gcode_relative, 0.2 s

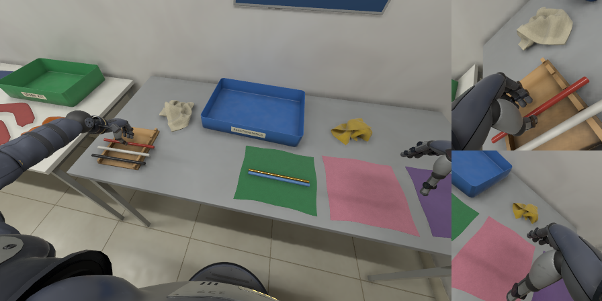R 462 -440 232, 0 0 -100, 100 -5 0, 96, tips 15 -12 123, 21 106 124, 4 106 125, -13 107 122, -28 104 102. L 570 528 49, 0 0 -100, -100 4 0, 23, tips 15 -28 125, 21 -66 125, 4 -66 125, -12 -66 121, -28 -68 109. Base. Head 10 52. Camera 124 13 648, 60 11 -79, 17 -98 0

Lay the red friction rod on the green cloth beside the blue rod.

T2 G91 G1 X0.5 Y0.1 Z-12.3 A0.0 B0.0 C0.0 S22.7
